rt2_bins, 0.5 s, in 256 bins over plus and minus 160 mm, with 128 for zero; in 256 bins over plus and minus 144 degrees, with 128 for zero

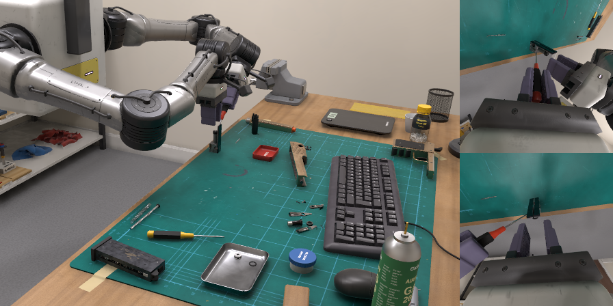R 430 109 94, 1 0 -100, 2 -100 0, 28. L 440 205 113, 0 -71 -71, 0 -71 71, 14. Base. Camera 919 -1139 554, -30 87 -38, 94 34 5

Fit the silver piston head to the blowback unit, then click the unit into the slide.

0 128 128 108 128 128 128 180 128 124 124 128 128 128 255 128 128 128
